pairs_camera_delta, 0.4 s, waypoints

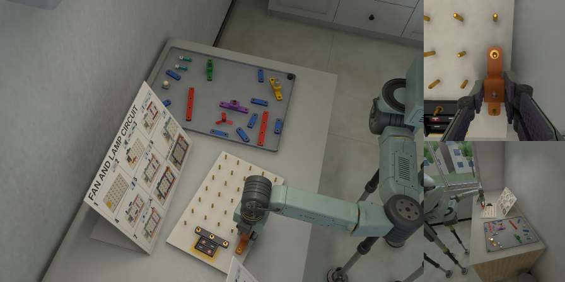R 102 270 1255, -3 58 82, 88 40 -25, 26. Base. Camera 1227, 3 -58 -82

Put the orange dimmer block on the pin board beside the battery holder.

position x=+0 y=+2 z=+4 rotation rx=-0.1 ry=-0.5 rz=-0.8 grip=-10
